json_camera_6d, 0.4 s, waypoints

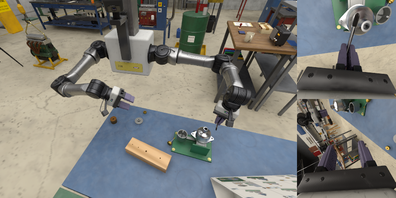R -97 20 701, 88 38 28, -47 62 63, 52. L 357 111 704, -13 73 67, -84 -44 31, 5. Base. Camera 787, -2 -72 -69
{"right": {"position": [-0.097, 0.020, 0.701], "rotation": [-0.066, 0.687, -0.724, -0.473, 0.617, 0.629], "gripper": 0.052}, "left": {"position": [0.357, 0.111, 0.704], "rotation": [-0.523, 0.525, -0.672, -0.842, -0.440, 0.312], "gripper": 0.005}, "base": [0.000, 0.000, 0.000]}

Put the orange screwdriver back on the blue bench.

{"right": {"position": [-0.097, 0.020, 0.701], "rotation": [-0.067, 0.684, -0.726, -0.485, 0.614, 0.623], "gripper": 0.052}, "left": {"position": [0.430, 0.168, 0.742], "rotation": [-0.910, 0.275, -0.311, -0.415, -0.608, 0.676], "gripper": 0.000}, "base": [0.000, 0.000, 0.000]}
